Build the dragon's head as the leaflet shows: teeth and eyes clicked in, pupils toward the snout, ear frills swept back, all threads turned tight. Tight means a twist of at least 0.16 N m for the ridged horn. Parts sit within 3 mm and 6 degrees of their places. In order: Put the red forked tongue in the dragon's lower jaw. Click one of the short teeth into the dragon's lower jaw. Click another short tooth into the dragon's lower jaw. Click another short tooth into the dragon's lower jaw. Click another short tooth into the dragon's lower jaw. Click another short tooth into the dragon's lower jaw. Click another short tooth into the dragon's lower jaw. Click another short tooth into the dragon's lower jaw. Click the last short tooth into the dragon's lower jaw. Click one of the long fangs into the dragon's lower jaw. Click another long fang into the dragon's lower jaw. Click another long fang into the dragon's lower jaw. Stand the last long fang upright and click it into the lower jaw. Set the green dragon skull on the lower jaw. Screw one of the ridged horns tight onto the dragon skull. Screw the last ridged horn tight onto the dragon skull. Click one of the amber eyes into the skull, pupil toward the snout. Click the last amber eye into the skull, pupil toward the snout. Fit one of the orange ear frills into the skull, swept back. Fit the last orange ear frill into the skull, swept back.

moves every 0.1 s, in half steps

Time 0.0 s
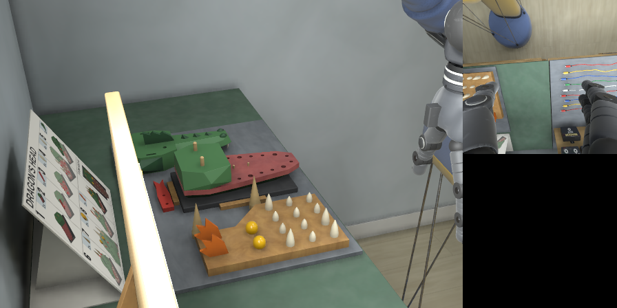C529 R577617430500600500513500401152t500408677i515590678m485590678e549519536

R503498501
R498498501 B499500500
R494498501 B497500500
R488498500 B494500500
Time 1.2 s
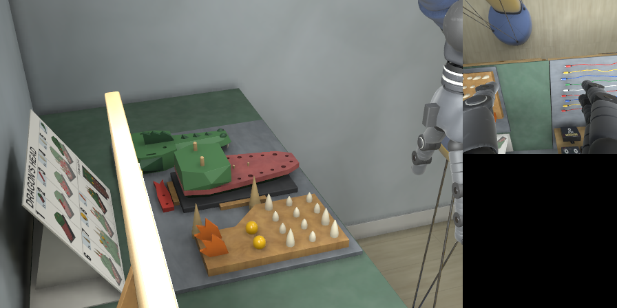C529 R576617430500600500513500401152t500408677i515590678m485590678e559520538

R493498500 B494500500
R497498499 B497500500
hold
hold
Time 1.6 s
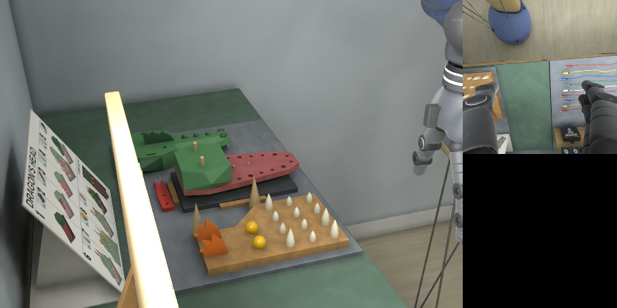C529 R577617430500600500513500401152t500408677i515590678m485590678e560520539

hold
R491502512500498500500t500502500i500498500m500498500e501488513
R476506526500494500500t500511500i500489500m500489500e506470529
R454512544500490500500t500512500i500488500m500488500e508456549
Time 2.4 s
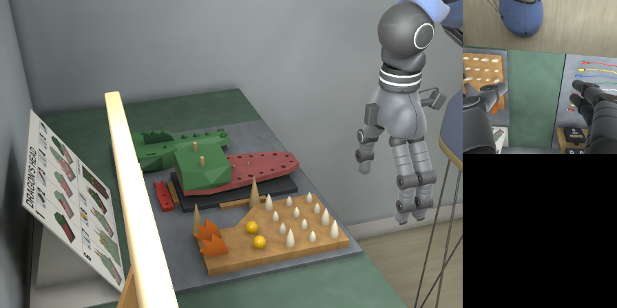C529 R556623447500600500530500405121t500426677i515570678m485570678e557512554

R423522570500474500500t500506500i500488500m500488500e469502565
R423520570500472500500t500507500i500488500m500488500e467506562
R423522570500470500500t500508500i500488500m500488500e463514559
R422522568501468502500t500508500i500488500m500488500e467514557
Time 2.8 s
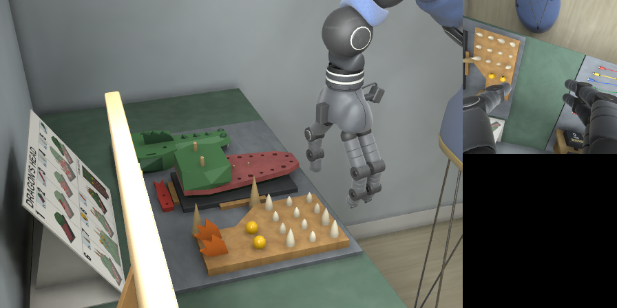C529 R539629462501600500550499413098t500434677i515555678m485555678e550513568

R420524569501468502500t500509500i500488500m500488500e478508553
R423522570501468502500t500509500i500488500m500488500e484502551
R424522569501466502500t500510500i500488500m500488500e487502548
R423520567501466502500t500510500i500488500m500488500e487502545
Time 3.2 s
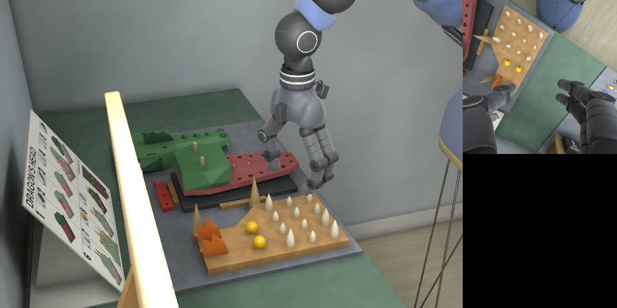C529 R522634477501600500570500428073t500445677i515541678m485541678e546514580

R422520568500466500500t500510500i500489500m500489500e490504541
R420522569500464500500t500512500i500495500m500495500e491504540
R422522568501464502500t500512500i500496500m500496500
R423522567501464502500t500512500
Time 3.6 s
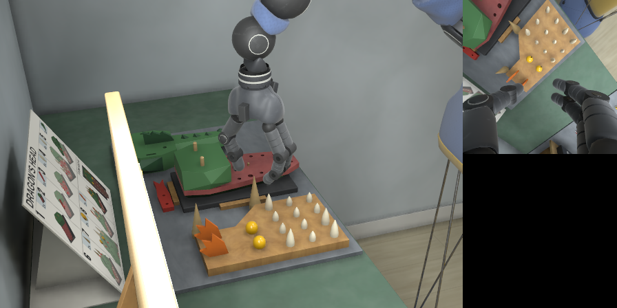C529 R505639492501600500586499449052t500459677i515533678m485533678e544515589

R422520568501466502500t500502500i500497500m500497500
R421522566499466503500t500508498i500492498m500492498
R422522568499466503500t500502500i500499500m500499500e491506524
R422522568501466502500t500509498i500495499m500495499e483520526
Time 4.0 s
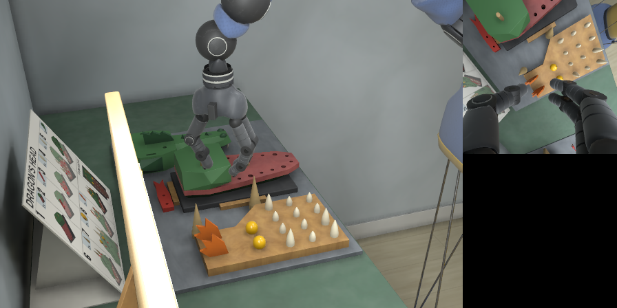C529 R487644507500600500596500473041t500465676i515529677m485529677e542516596

R421520566501466502500t500501501i500504501m500504501e469538535
R422524568501468502500e457558545
R422522568501468502500e458558544
R422524568501470502500e461562540
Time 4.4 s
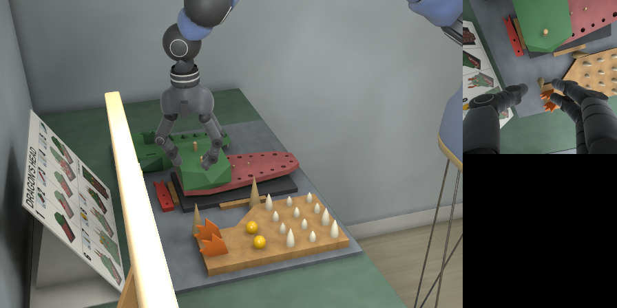C529 R470649522500600500600500497043t500466677i515531678m485531678e535525605

R422522565501472502500e465562535
R424524564501474502500e468558528
R426530563501476502500e473550516
R432548557501478502500e467564515
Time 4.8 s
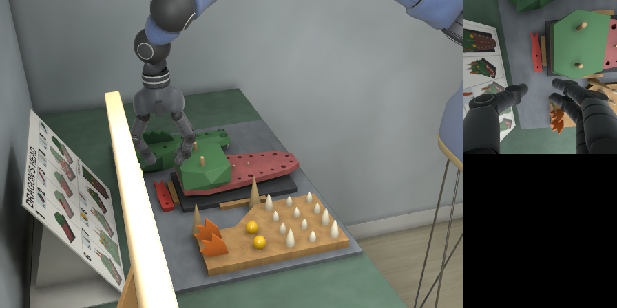C529 R453656536501600500599499516043t500466677i515532678m485532678e529536612

R443568548501480502500e467570511
R457584537501484502500e465582512
R470588525501488502500e468584512
R487584513
